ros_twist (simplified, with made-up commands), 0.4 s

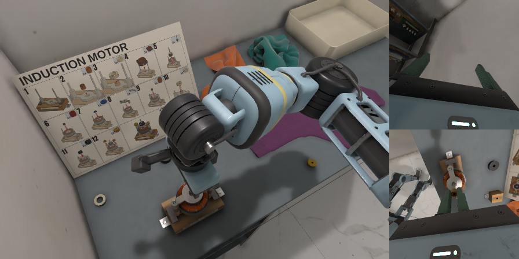R 436 -365 997, 1 1 -100, 60 -80 0, 15. L 172 197 652, 63 -16 -76, 18 98 -6, 110. Base. Camera 400 -170 1507, 8 -54 -84, -99 -15 0

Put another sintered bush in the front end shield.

right_twist: {linear: {x: 0.003, y: -0.001, z: -0.083}, angular: {x: 0.00, y: 0.00, z: 0.00}}
right_gripper: {position: 0.007}
left_twist: {linear: {x: 0.000, y: 0.000, z: 0.000}, angular: {x: 0.00, y: 0.00, z: 0.00}}
left_gripper: {position: 0.110}
cmd_vel: {linear: {x: 0.000, y: 0.000}, angular: {z: 0.000}}
